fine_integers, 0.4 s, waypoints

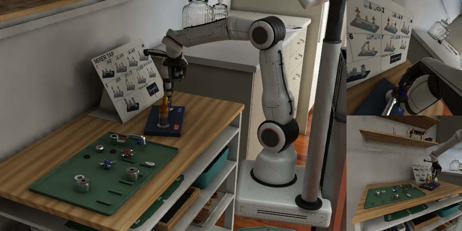R 538 -341 113, 1 1 -100, 20 -98 -1, 25, tips 21 40 176, 34 88 178, 9 86 177, -14 61 79, -31 60 72. Base. Camera 106 1601 857, 19 -90 -40, -98 -21 1
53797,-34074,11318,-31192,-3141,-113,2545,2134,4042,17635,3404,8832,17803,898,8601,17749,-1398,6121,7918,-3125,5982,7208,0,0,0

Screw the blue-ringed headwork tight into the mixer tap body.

53786,-33988,11282,-30269,8388,90,1064,2414,5627,17230,3278,7987,17591,875,8012,17525,-1424,6087,7923,-3031,5911,7275,1,6,-1
